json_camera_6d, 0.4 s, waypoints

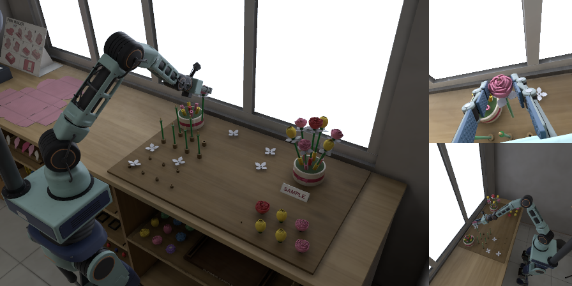R -50 -239 1798, 36 -1 93, 90 28 -34, 46. Base. Camera 1152, -3 -80 -60
{"arm": {"position": [-0.050, -0.239, 1.798], "rotation": [0.263, -0.958, -0.111, 0.897, 0.285, -0.338], "gripper": 0.046}, "base": [0.000, 0.000, 0.000]}

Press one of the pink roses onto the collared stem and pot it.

{"arm": {"position": [-0.047, -0.353, 1.910], "rotation": [0.383, -0.924, 0.020, 0.877, 0.356, -0.321], "gripper": 0.040}, "base": [0.000, 0.000, 0.000]}
